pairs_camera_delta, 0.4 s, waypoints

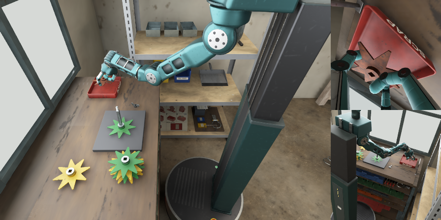R -356 -171 1147, -34 61 71, 15 78 -60, 65, tips 0 -59 154, -18 -10 109, -37 21 153. Base. Camera 1518, 0 -74 -67

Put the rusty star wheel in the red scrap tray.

position x=-2 y=-1 z=+3 rotation rx=+0.5 ry=+0.0 rz=+0.2 grip=-14 thumb thumb_x=+0 thumb_y=+8 thumb_z=+0 index index_x=+0 index_y=+0 index_z=+0 middle middle_x=+9 middle_y=-6 middle_z=-2 | base forward=+0 left=+0 turn_left=+0.0
